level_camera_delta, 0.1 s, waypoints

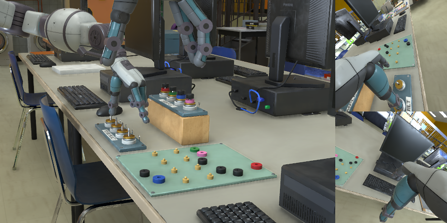R -22 86 750, 0 100 0, 98 0 20, 119, tips 21 -14 152, 30 130 154, 6 130 155. L -113 334 1371, 0 100 1, -77 0 64, 84, tips 22 13 152, 22 -128 154, 8 -56 98. Base. Camera 428, 0 23 97, 100 -1 0

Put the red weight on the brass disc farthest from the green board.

R500500501 L500500500500499500501t500501500i499498499m501502495 B500500500
